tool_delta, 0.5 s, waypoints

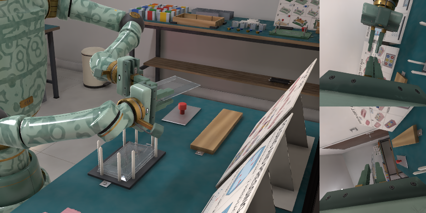R 29 372 904, 66 1 75, -5 100 4, 16. L -14 368 963, 74 5 -67, -5 100 3, 1. Base. Camera 583, 1 41 91, 100 -2 0

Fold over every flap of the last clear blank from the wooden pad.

R500500500500500500484 L500500500500500500499 B500500500
